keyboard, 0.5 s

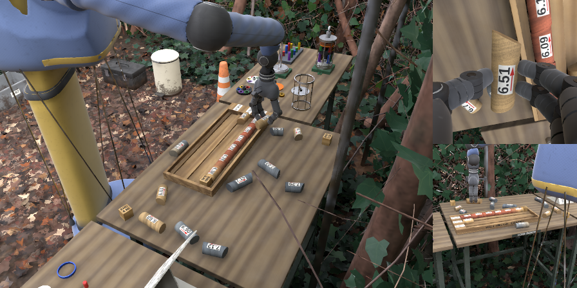R 170 835 1255, 2 100 0, -67 1 74, 28, tips 0 -26 176, 15 24 178, -15 24 178. Base. Camera 953, -2 61 79, 100 4 0

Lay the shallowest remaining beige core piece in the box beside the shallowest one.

> a106 f26 w54 q16 x15
